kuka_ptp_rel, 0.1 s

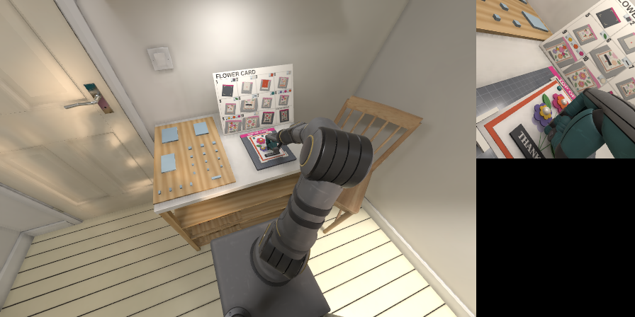R joints 51 14 18 115 50 30 -85, 468 -167 27, 6 1 -100, 98 18 6, 0, tips 18 37 67, 14 42 105, 5 37 62. Torso joints 430. Base. Head -18 50. Camera 12 135 578, 61 -20 -77, -31 -95 0

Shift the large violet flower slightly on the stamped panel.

PTP_REL {A1 -0.49, A2 -0.48, A3 -0.63, A4 -1.40, A5 -2.75, A6 2.55, A7 1.45}
